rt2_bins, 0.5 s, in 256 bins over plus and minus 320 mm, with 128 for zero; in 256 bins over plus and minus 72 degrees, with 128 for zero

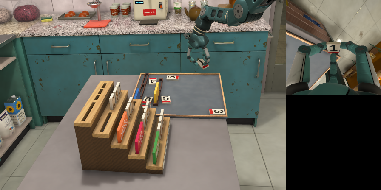R 449 -381 60, -16 -18 -97, -92 -33 21, 35, tips 0 -28 153, 25 14 152, -18 11 150. Base. Camera 179 1066 644, 34 -82 -46, -93 -35 -6

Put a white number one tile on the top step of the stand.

0 136 129 119 145 113 65 221 128 128 128 128 128 128 128 128 128 128 128 128
